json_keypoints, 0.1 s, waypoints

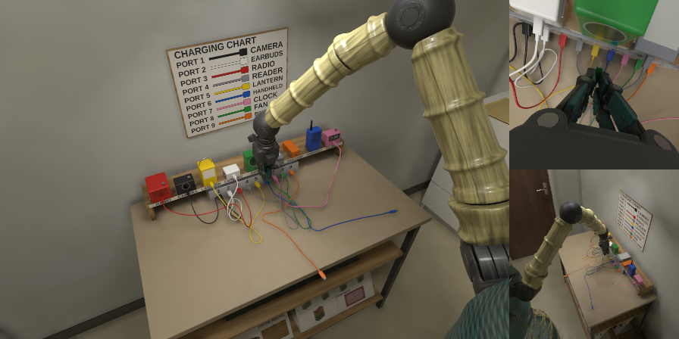R 638 -612 127, 8 -13 -99, -83 -56 1, 8. Base. Camera 477 211 852, 18 -74 -64, -98 -19 -5
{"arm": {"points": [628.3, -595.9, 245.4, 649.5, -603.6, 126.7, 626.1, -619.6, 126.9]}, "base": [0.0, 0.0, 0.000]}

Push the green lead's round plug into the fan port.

{"arm": {"points": [639.7, -607.4, 229.3, 658.5, -617.8, 110.8, 642.0, -629.1, 110.9]}}
